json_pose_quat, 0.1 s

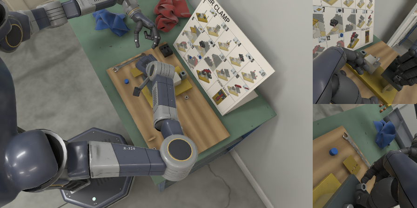R 464 53 118, 21 5 -98, -23 97 0, 7, tips 15 31 124, 15 62 125, 7 45 64, -10 42 57, -22 41 52. L 517 173 139, -49 -74 -46, -83 56 0, 51, tips 15 -14 124, 23 -79 125, 7 -80 126, -10 -40 65, -21 -39 59. Base. Camera 267 -411 1049, 16 33 -93, 88 -48 -2
{"right": {"position": [0.464, 0.053, 0.118], "rotation": [0.106, -0.116, 0.987, 0.015], "gripper": 0.007, "thumb": [0.015, 0.031, 0.124], "index": [0.015, 0.062, 0.125], "middle": [0.007, 0.045, 0.064], "ring": [-0.010, 0.042, 0.057], "little": [-0.022, 0.041, 0.052]}, "left": {"position": [0.517, 0.173, 0.139], "rotation": [0.458, 0.402, -0.755, 0.244], "gripper": 0.051, "thumb": [0.015, -0.014, 0.124], "index": [0.023, -0.079, 0.125], "middle": [0.007, -0.080, 0.126], "ring": [-0.010, -0.040, 0.065], "little": [-0.021, -0.039, 0.059]}, "base": [0.000, 0.000, 0.000]}

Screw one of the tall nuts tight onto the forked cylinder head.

{"right": {"rotation": [0.107, -0.132, 0.985, 0.016], "thumb": [0.015, 0.032, 0.124], "index": [0.016, 0.062, 0.125], "middle": [0.007, 0.045, 0.065], "ring": [-0.010, 0.041, 0.058], "little": [-0.022, 0.041, 0.053]}, "left": {"gripper": 0.050, "ring": [-0.010, -0.040, 0.066]}}
